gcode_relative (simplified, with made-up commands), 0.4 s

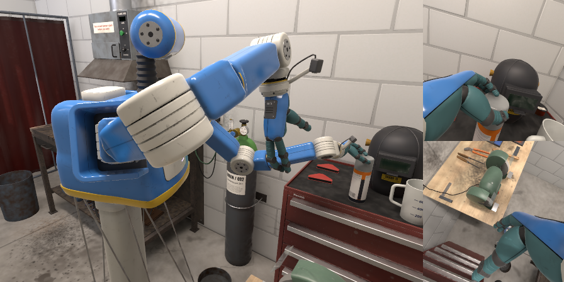R 484 -114 395, 51 47 -72, -36 -65 -67, 96, tips 15 -12 123, 21 106 124, 4 106 125. L 766 394 197, 85 12 -50, 4 -99 -16, 47, tips 19 -17 124, 24 -68 123, 4 -90 126. Base. Camera 463 -725 613, -28 90 -33, 96 29 0

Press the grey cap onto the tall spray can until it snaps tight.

T1 G91 G1 X1.3 Y1.1 Z-0.5
T2 G91 G1 X-2.0 Y0.1 Z22.8 A0.0 B0.0 C0.0 S31.2
